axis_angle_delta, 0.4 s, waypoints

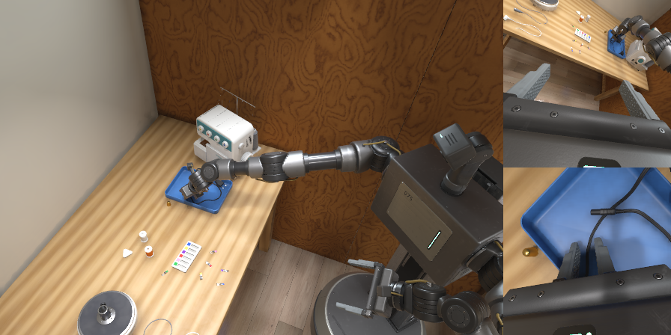R 666 -662 22, 10 -49 -87, -98 -21 0, 24. L 473 87 371, 45 -74 -51, -71 -64 29, 110. Base. Camera 958 385 1337, -34 -59 -73, -89 45 4

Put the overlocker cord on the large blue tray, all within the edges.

right position: 0.0 0.0 -0.5; rotation: -0.11 -0.32 0.94 0.2; gripper: 0.0
left position: 0.0 0.0 0.0
base: 0.0 0.0 0.0
